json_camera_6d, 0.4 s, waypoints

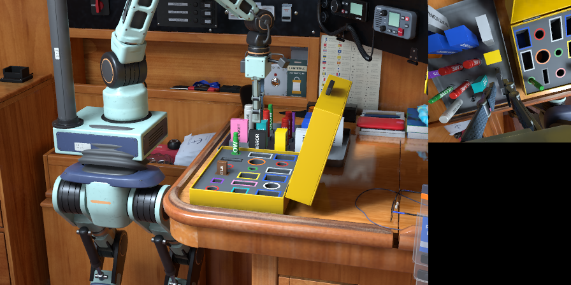R 131 -84 1971, 1 94 33, -27 32 -91, 21. Base. Camera 720, -1 -94 -34
{"arm": {"position": [0.131, -0.084, 1.971], "rotation": [0.964, 0.080, -0.255, -0.267, 0.325, -0.907], "gripper": 0.021}, "base": [0.000, 0.000, 0.000]}

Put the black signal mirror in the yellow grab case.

{"arm": {"position": [0.132, -0.037, 1.987], "rotation": [0.964, 0.080, -0.255, -0.267, 0.325, -0.907], "gripper": 0.021}, "base": [0.000, 0.000, 0.000]}
